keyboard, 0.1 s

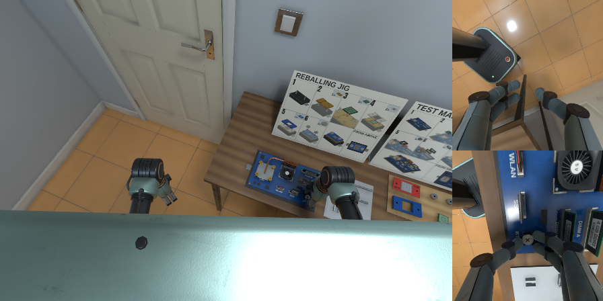R 329 832 200, 0 100 0, 37 0 93, 15, tips 0 -16 145, 12 16 147, -12 16 147. L -225 790 199, -3 100 -3, -62 1 78, 24, tips 0 21 145, 12 -20 147, -12 -20 146. Base. Camera 872, 0 90 44, 100 0 0

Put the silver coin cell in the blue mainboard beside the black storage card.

R> d2 r1 w3 middle 0 -1 0
